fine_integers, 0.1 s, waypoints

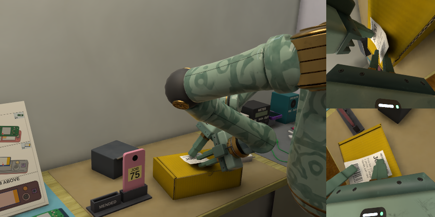R 483 10 88, 31 48 -82, 85 -53 0, 0. L 414 49 96, 80 13 -58, -59 25 -77, 12. Base. Camera -198 879 577, 66 -69 -30, -72 -69 4
48309,974,8774,-24023,-13365,-7601,0,41370,4940,9563,-14394,17359,-5919,1238,0,0,0

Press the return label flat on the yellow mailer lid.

48311,974,8375,-24140,-13270,-7595,0,41022,5300,10063,-14390,17366,-5894,1238,-4,-26,10
